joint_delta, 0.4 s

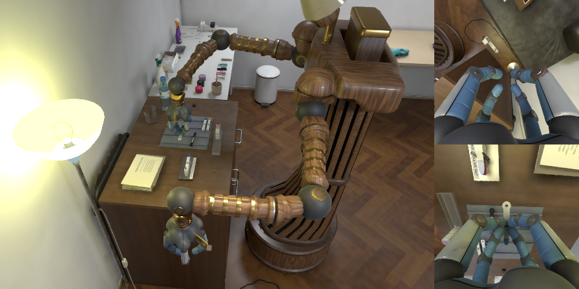R joints 15 94 -101 88 95 -79 113, 691 62 958, 0 1 -100, 75 -66 0, 11, tips 0 -15 177, 16 1 177, 1 15 177, -16 -2 177. L joints 93 84 -82 87 84 -98 -87, 502 780 1017, 0 0 -100, -17 99 0, 33, tips 0 26 179, 26 0 179, 0 -26 178, -27 0 179. Torso joints 313. Base. Camera 311 1361 2062, 10 -74 -67, -99 -14 0

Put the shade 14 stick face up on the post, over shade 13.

R406494507468504489564489t500502499i495499497m499495497r506502497 L500501500501500500501501t500500500i500500500m500500500r500500500 B500500500
